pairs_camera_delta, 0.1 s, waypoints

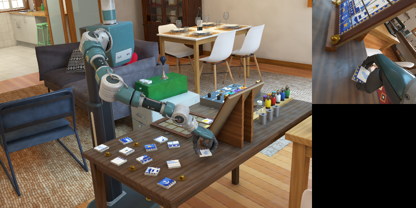R 219 210 1633, 7 94 34, 99 -11 11, 50, tips 15 13 124, 24 78 125, 6 78 125, -10 40 57, -21 40 52. Base. Camera 1605, -7 -94 -34

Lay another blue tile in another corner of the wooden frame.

position x=-34 y=-18 z=+29 rotation rx=-0.9 ry=-15.8 rz=-5.6 grip=-15 thumb thumb_x=+1 thumb_y=+14 thumb_z=-2 index index_x=-1 index_y=-7 index_z=-1 middle middle_x=+0 middle_y=-7 middle_z=-2 ring ring_x=-1 ring_y=+1 ring_z=-1 little little_x=+0 little_y=+0 little_z=+0 | base forward=+0 left=+0 turn_left=+0.0
